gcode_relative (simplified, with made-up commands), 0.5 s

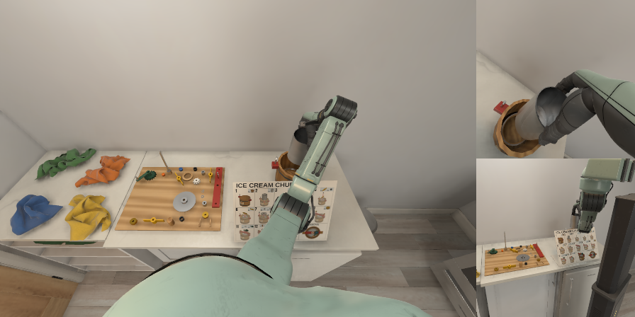R 513 -561 334, 0 -7 -100, 90 -42 3, 106, tips 18 -5 149, 31 120 151, 8 118 150, -13 51 67. Base. Head -25 49. Camera 101 -35 872, 60 -28 -75, -43 -90 0

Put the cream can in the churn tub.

G91 G1 X-3.5 Y-7.8 Z-28.6 A-0.3 B0.0 C-0.5 S90.8
